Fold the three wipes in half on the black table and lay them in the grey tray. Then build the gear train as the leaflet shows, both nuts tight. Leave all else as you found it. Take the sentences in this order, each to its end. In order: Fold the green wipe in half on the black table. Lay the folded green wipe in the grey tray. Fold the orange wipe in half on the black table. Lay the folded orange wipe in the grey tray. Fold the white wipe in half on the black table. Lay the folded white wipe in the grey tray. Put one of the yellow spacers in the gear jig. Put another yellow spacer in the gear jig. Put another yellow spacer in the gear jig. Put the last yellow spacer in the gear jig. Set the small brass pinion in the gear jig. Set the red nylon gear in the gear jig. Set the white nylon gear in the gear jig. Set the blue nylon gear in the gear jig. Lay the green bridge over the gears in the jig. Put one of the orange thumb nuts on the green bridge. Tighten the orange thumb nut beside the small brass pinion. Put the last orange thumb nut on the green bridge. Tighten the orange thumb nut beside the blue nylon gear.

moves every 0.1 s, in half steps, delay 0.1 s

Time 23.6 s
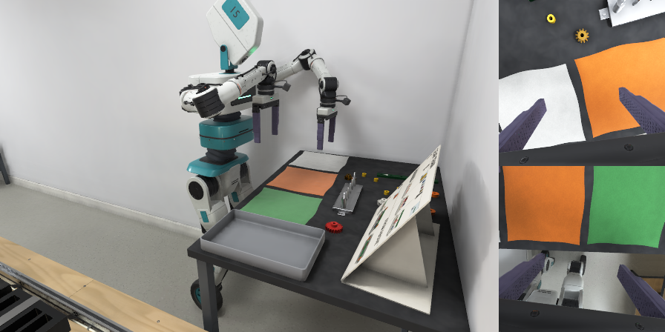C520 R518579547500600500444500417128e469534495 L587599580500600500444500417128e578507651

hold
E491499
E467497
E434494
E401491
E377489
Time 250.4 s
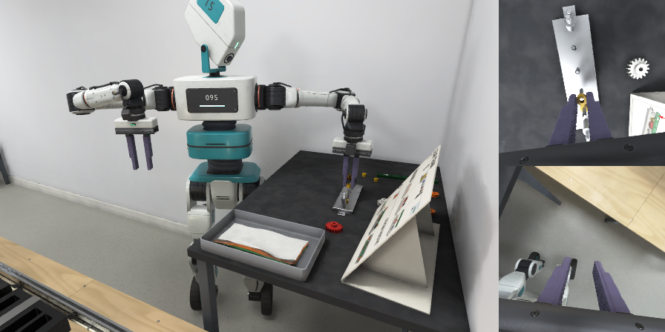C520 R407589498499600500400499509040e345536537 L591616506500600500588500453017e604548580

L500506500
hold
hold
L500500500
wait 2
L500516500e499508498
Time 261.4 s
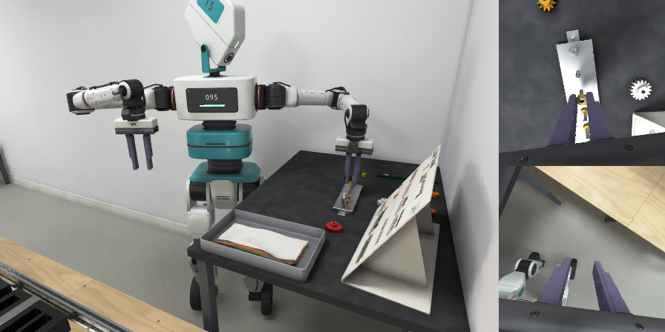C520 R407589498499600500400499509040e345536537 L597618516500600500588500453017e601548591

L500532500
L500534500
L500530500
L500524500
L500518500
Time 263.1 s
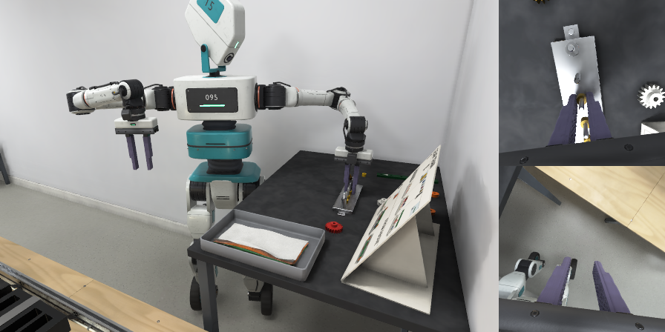C520 R407589498499600500400499509040e345536537 L597628516500600500588500453017e601548590

hold
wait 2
L500470500
L500440500
L500434500e498504507
L502440503
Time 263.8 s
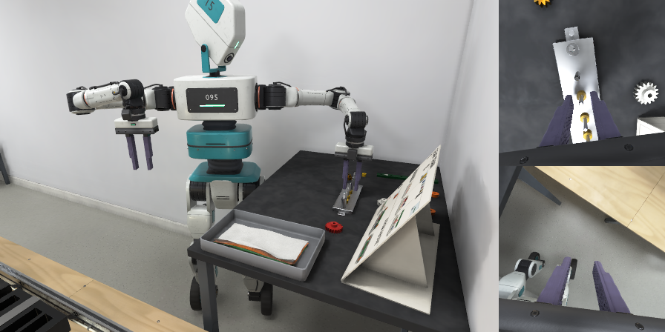C520 R407589498499600500400499509040e345536537 L597624516500600500588500453031e601547591

L512448519
L523456538
L532474553e479508546
L539494563e472512556
L547504573e467508560
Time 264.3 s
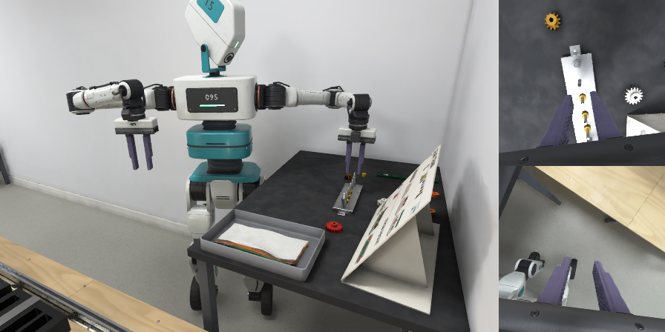C520 R407589498499600500400499509040e345536537 L601609523500600500588500453031e598549598

L554506582e463502560
L557506587e458504561
L559508589e457502557
L553510585e462500546
L547508577502500499504e468498537
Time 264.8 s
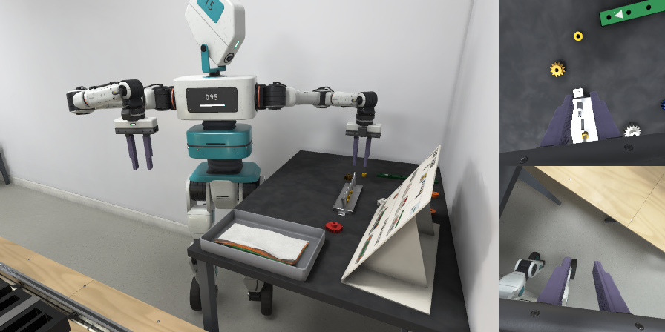C520 R407589498499600500400499509040e345536537 L616611545500600499588500453031e587550615

L536508555e478500524
L524508535e490488513
L516506525e496448511
Re500500500 L515506524e498394507
L518514527e499384496
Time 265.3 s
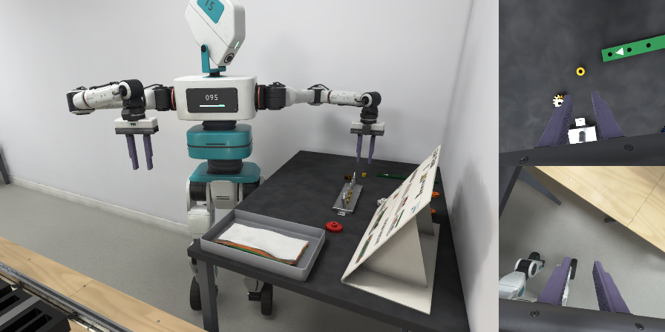C520 R407590498499600500400499509040e345536537 L625613559500600500588500452035e582546621

L519526528e498430494
L516540525e499482498
L513546520e500510503
L507534512
hold
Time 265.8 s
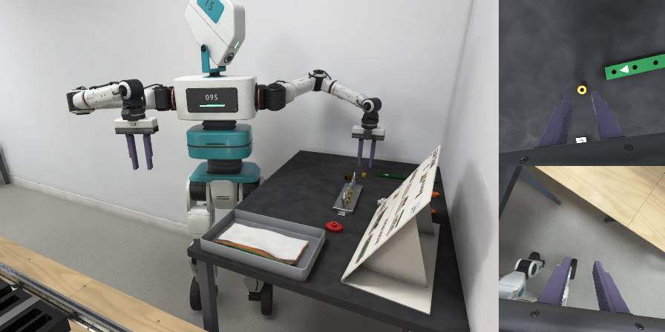C520 R407589498499600500400499509040e345536537 L629621566500600500588500453035e582531620

hold
hold
L502512499
L502522499e507496492
L500526500e510490487
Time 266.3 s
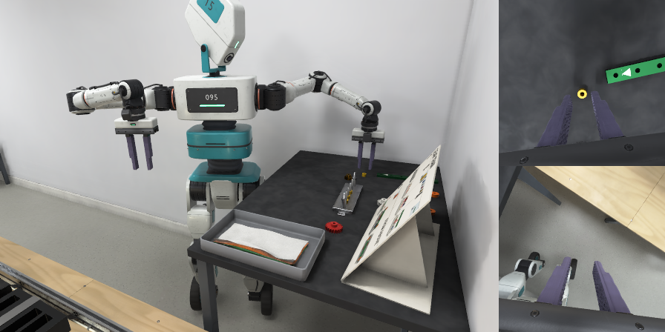C520 R407589498499600500400499509040e345536537 L629623566500600500588500453035e583532620

L500522500e509488488
L500520500e509490488
L500518500e505492494
L500516500e507490490
L500512500e506490491
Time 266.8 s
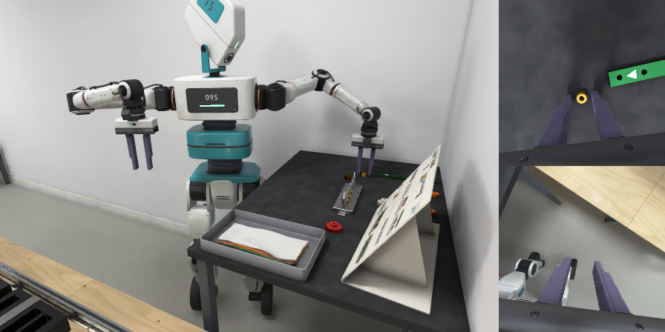C520 R407589498499600500400499509040e345536537 L629630566500600500588500453035e585530617

L498508501e504496495
L500502500
hold
hold
L500500500500500500466
hold
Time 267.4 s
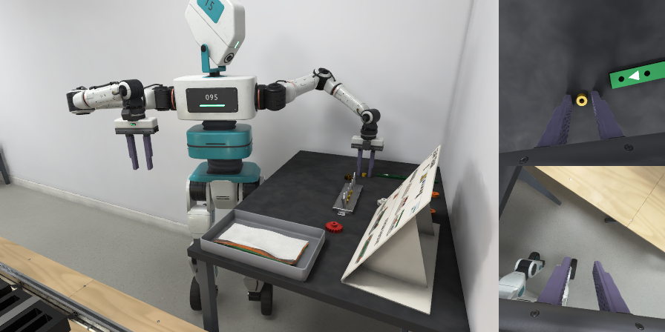C520 R407589498499600500400499509040e345536537 L629631566500600500588500453035e586528616

L500500500
hold
hold
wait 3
L498466497
L495434494
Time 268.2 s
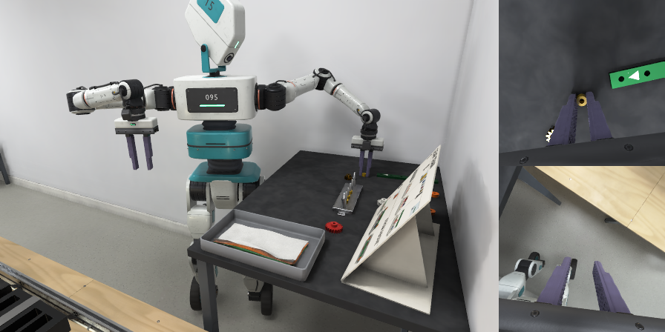C520 R407589498499600500400499509040e345536537 L629631566500600500588500453017e586528616

L492426489
L486436481
L480446470e494482499
L475452464
L472462459
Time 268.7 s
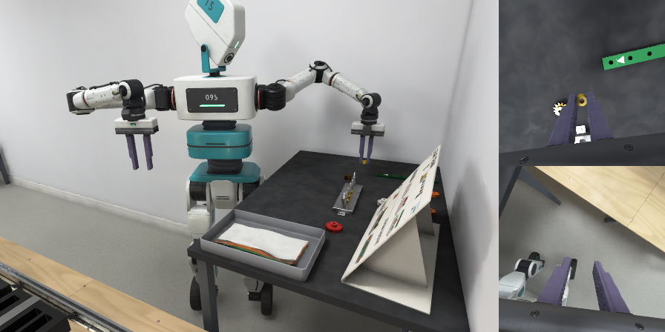C520 R407590498499600500400499509040e345536537 L626613561500600500588500453017e583520617

L471476454
L467490450
L464498445
L459500438e524504472
L455500433
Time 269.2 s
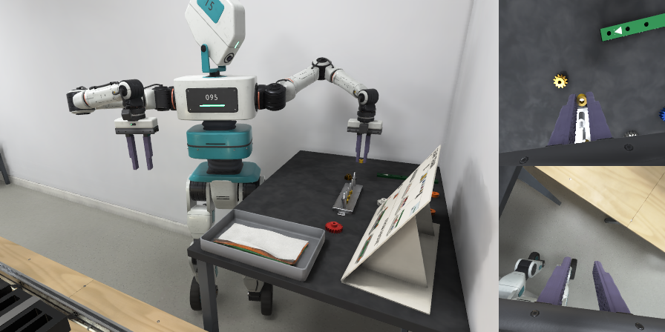C520 R407589498499600500400499509040e345536537 L616608547500600500588500453017e585517612

L457500432
L457502435
L461502442
L467502450
L474502462
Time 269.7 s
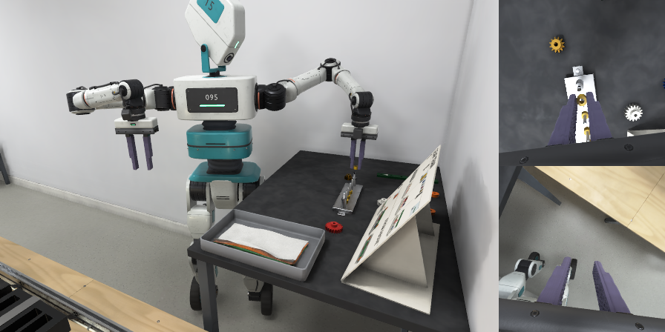C520 R407589498499600500400499509040e345536537 L605609530500600500588500453017e593518601

L481502472
L489502486
hold
L500500500
hold
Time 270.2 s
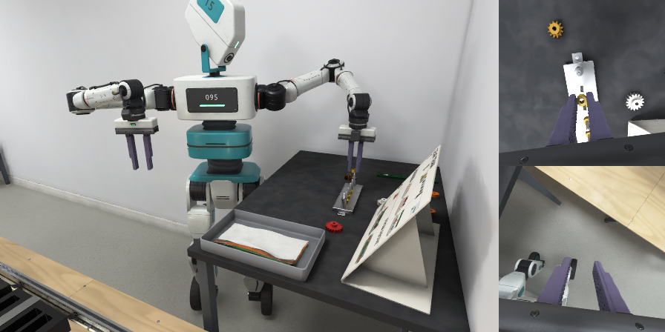C520 R407589498499600500400499509040e345536537 L601609525500600500588500453017e596518596

L500502500
L500514500
L500528500e506512495
L500530500
L500524500
L500516500
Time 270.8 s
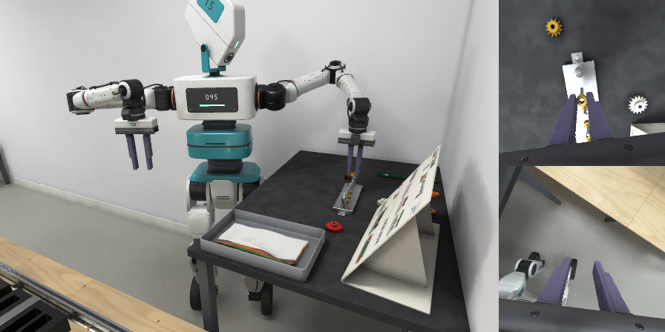C520 R407589498499600500400499509040e345536537 L601614525500600500588500453017e597520595

L500512500
L500510500
L500508500
L500506500
L500504500
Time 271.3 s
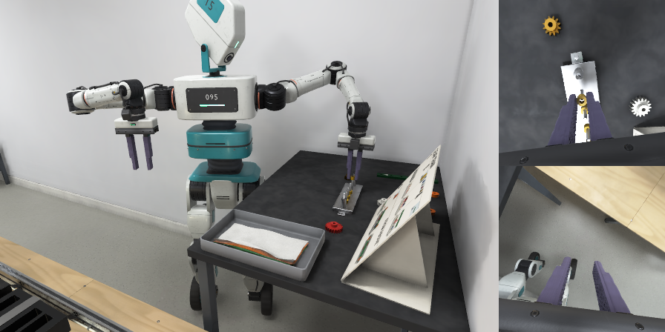C520 R407589498499600500400499509040e345536537 L601617525500600500588500453017e597520594

hold
hold
L500516500
L500532500
L502536499
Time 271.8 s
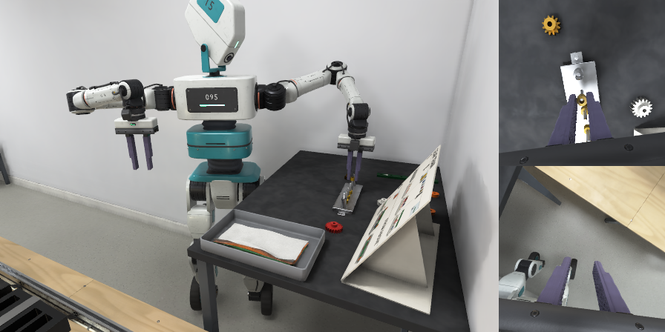C520 R407589498499600500400499509040e345536537 L601618525500600500588500453017e598521593

L500530500
L500522500
L500518500
L500514500
L499508498
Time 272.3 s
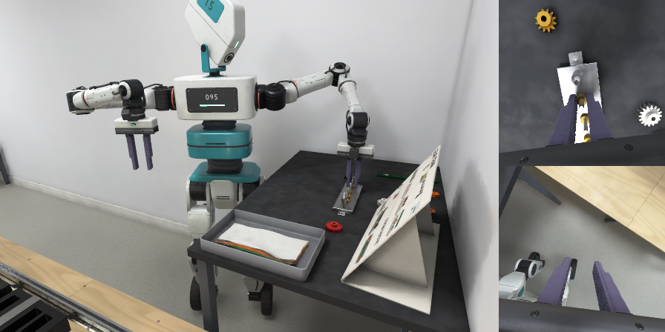C520 R407589498499600500400499509040e345536537 L602627525500600500588500453017e599522590

L500506500
L500504500
L500502500
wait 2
L500502500500500500515
L500502500500500500513
hold
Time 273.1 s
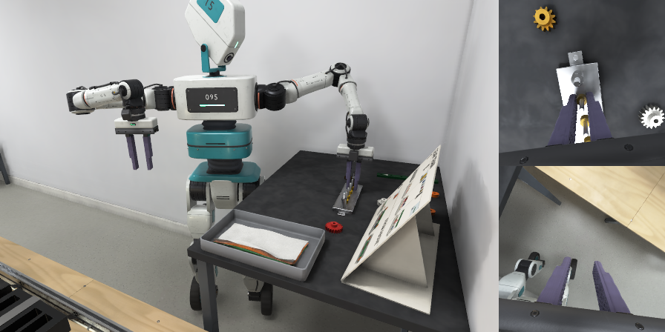C520 R407589498499600500400499509040e345536537 L601628525500600500588500453017e600522589

hold
hold
hold
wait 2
L500470500
L500440500e488492527
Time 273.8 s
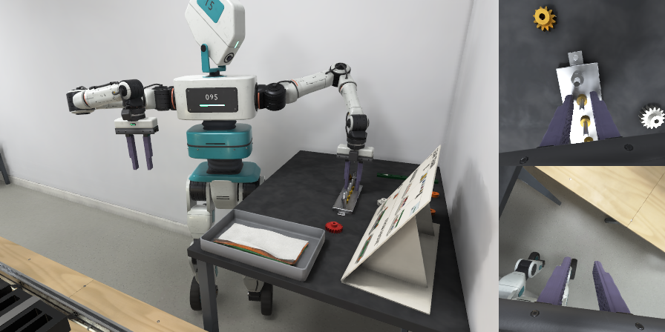C520 R407589498499600500400499509040e345536537 L601628525500600500588500453030e600522589

L500432500e487494530
L500440503
L506448521
L508456541
L510476557
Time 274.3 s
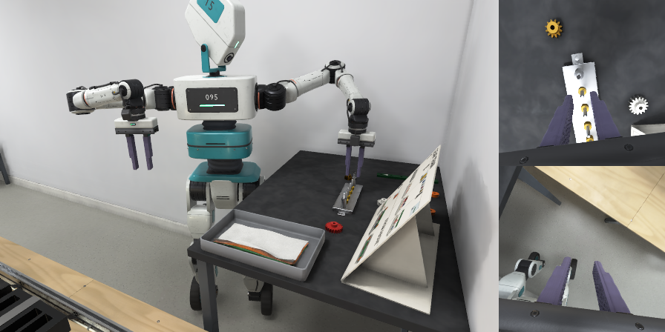C520 R407589498499600500400499509040e345536537 L602614526500600500588500453030e596519597

L515496566500500500508
L516510575e461498554
L516512575
L513510558
L508508537
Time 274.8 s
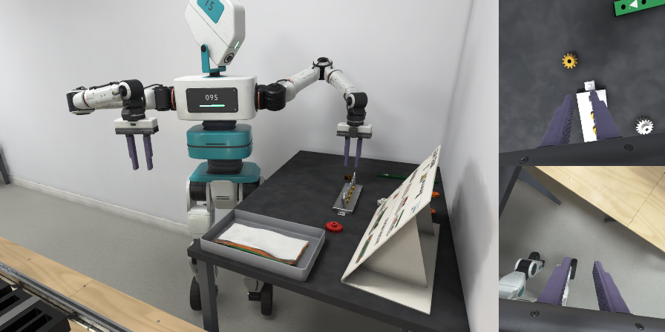C520 R407590498499600500400499509040e345536537 L606611545500600499588499453030e585516612

L505510526501500502500e488486507
L505510526e486432475
L506512528e485386434
L508518531e490406433
L510526530e498464467
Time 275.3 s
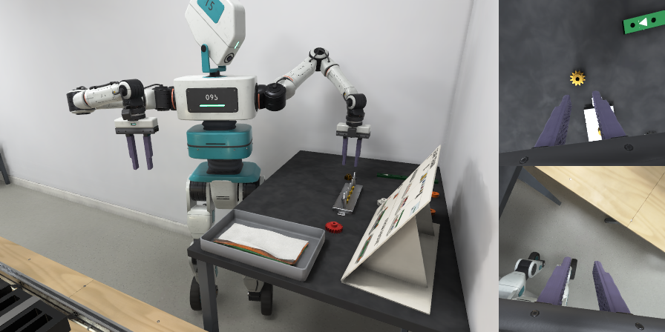C520 R407589498499600500400499509040e345536537 L608614554499600500588501453038e581503608

L508534527
L503528518
hold
L500502500
hold
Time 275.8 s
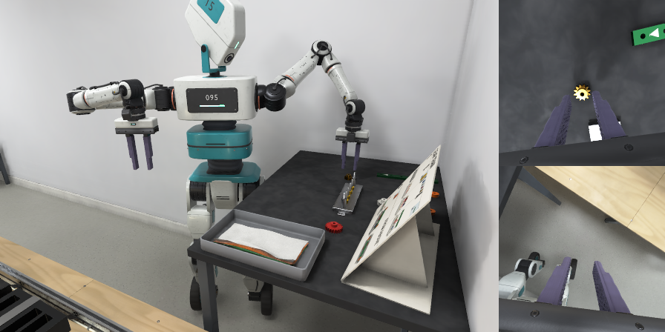C520 R407589498499600500400499509040e345536537 L609620559499600500588500453038e581499604

hold
L500506500
L500516500
L500524500
L500524500
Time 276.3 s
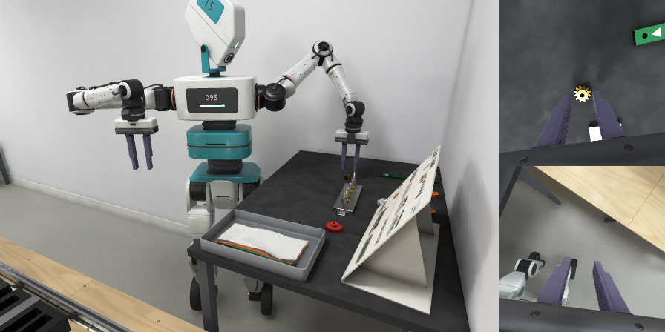C520 R407589498499600500400499509040e345536537 L609623559500600500588500453038e582500603

L500520500
L500516500
L500516500
L500514500
L500508500
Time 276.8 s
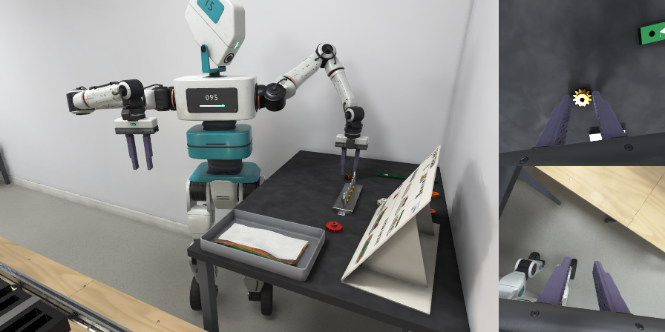C520 R407589498499600500400499509040e345536537 L609628559499600500588500453038e585502601

hold
L500500500
hold
L500500500500500500462
hold
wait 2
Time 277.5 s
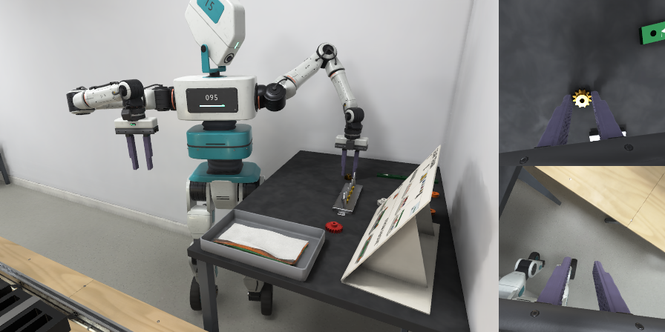C520 R407589498499600500400499509040e345536537 L609628559500600500588500453023e586503601

hold
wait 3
L499466496
L498436494
L497442492
L498464487
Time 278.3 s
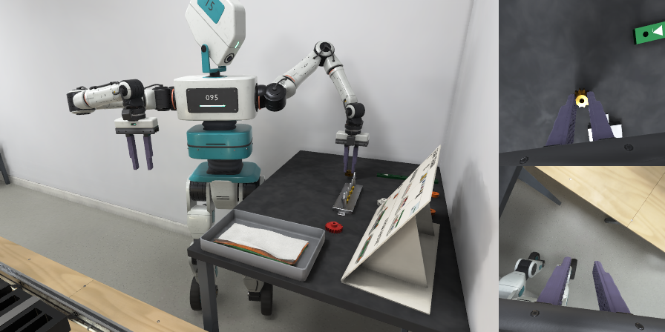C520 R407589498499600500400499509040e345536537 L609621559500600500588500453020e582499603

L498474484
L495474486e489454456
L493478488e485418399
L497486490e484418368
L504496495e489454406
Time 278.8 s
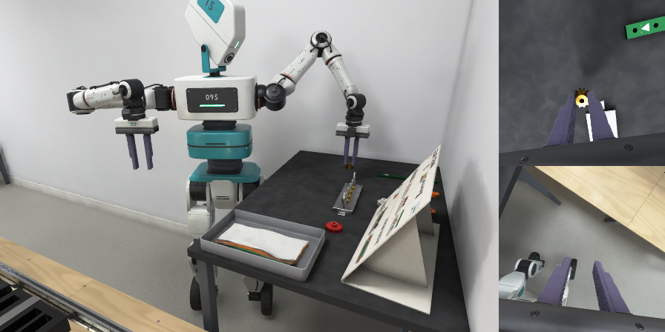C520 R407589498499600500400499509040e345536537 L608613555499600500588501453020e578488593

Le495486464
hold
hold
hold
hold
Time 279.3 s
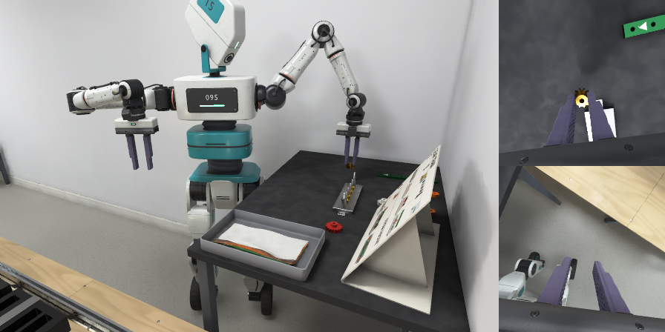C520 R407589498499600500400499509040e345536537 L608613555500600500588500453020e577482581

L493494490498502504500e507528567
L500488487500502503500e515566626
L516486491502500496500e515576614
L517486492502498496500e511562574
L510484483e509540538
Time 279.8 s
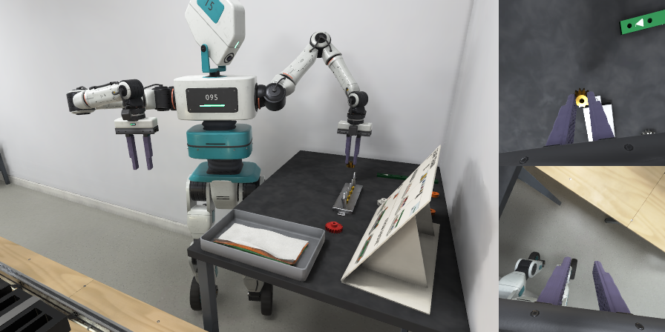C520 R407589498499600500400499509040e345536537 L609611553499600500588501452020e579493600

L504482472e511516504
L499484458e514502482
L492490446
L485494439
L478496437
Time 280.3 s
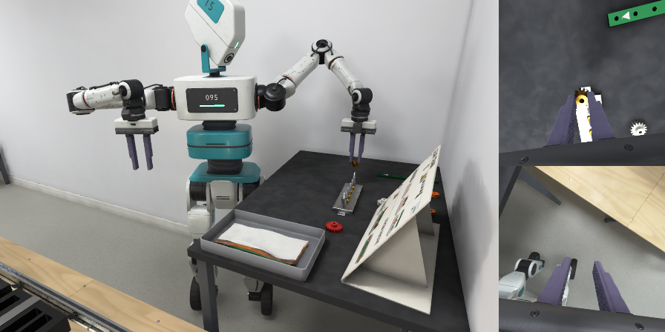C520 R407590498499600500400499509040e345536537 L609607544500600500588500452020e583498600

L476498441
L476500448
L478504457
L481506464
L487506472
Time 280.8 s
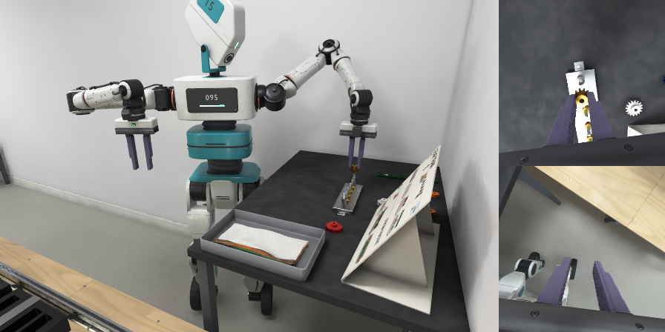C520 R407589498499600500400499509040e345536537 L603607529500600501588500452020e589499590

hold
hold
hold
hold
L500510500
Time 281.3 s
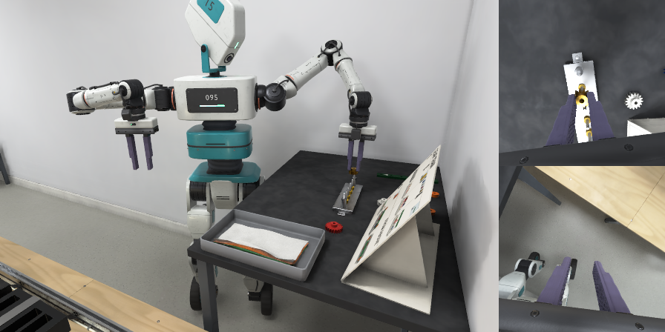C520 R407589498499600500400499509040e345536537 L602608525500600500588500452020e590500587

L498520501
L498522501
L499518498
L500514500
L500512500
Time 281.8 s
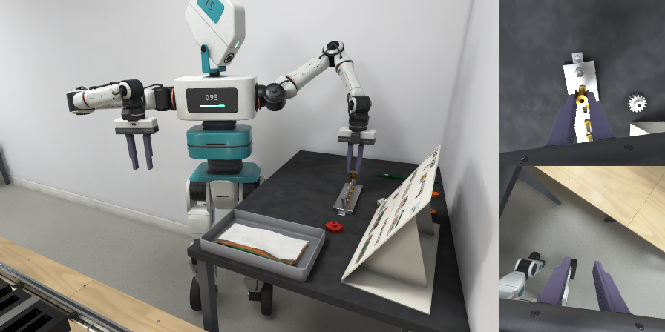C520 R407589498499600500400499509040e345536537 L601612525500600500588500452020e591501585

L500510500
L500508500
L500504500
L500502500
hold
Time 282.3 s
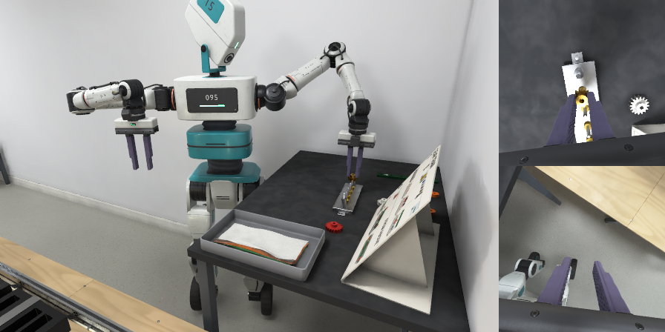C520 R407589498499600500400499509040e345536537 L601615525500600500588500452020e592502584

L500500500
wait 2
L500510500
L500520500
L500522500
L500518500
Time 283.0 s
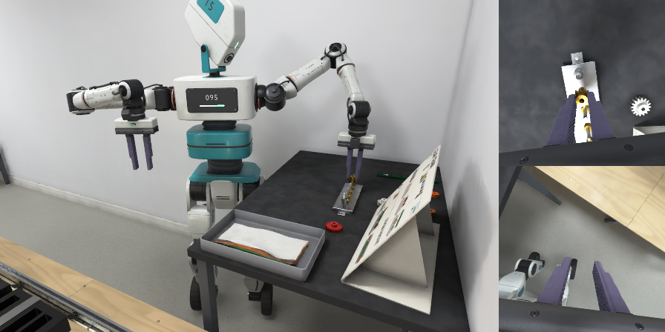C520 R407589498499600500400499509040e345536537 L601616525500600500588500452020e593502583

L500514500
L500512500
L500510500
L500508500
hold
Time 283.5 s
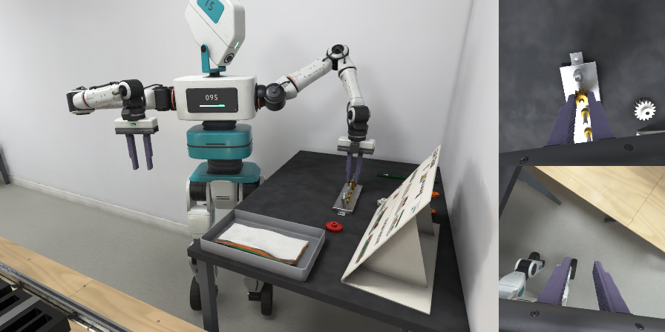C520 R407589498499600500400499509040e345536537 L601621525500600500588500452020e594504581

L500502500
hold
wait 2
L498502501
L498504501
hold
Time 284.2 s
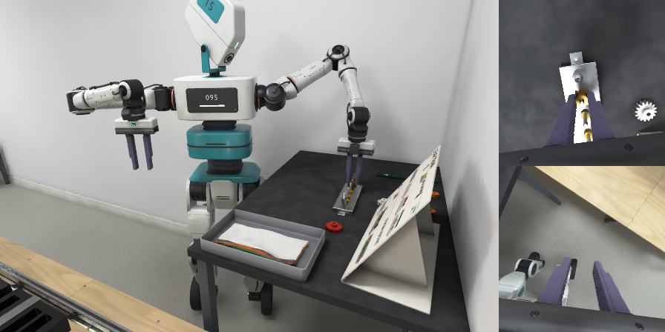C520 R407589498499600500400499509040e345536537 L601622525500600500588500452020e595504581

hold
L500502500500500500514
L500500500500500500512
hold
hold
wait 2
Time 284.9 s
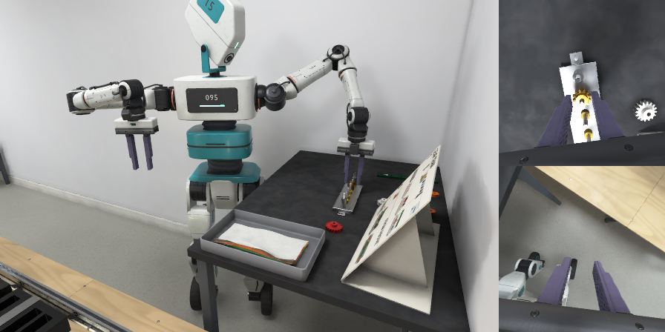C520 R407589498499600500400499509040e345536537 L601622525500600500588500452032e595504581

hold
hold
L500484500
L500468500
L500462500
L498462497e490492520
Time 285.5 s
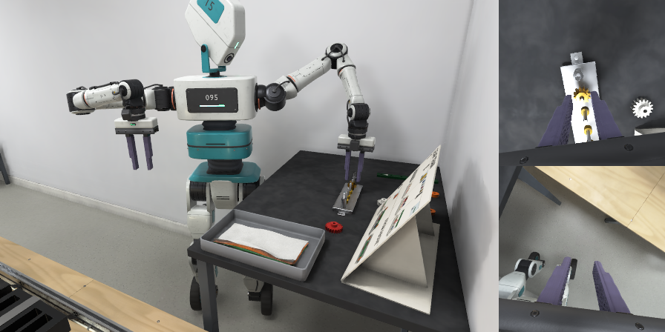C520 R407589498499600500400499509040e345536537 L601617525500600500588500452032e594503582

L488460481
L480462463
L474478452
L471492444
L469498438
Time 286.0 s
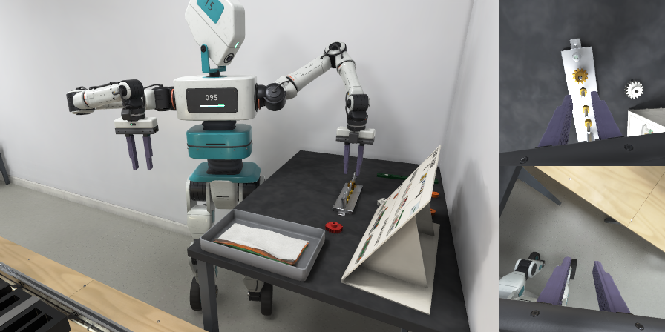C520 R407589498499600500400499509040e345536537 L597609517500600500588500452032e593502582

L465500434
L463500430
L462500429500500500508
L462500429
L463500430
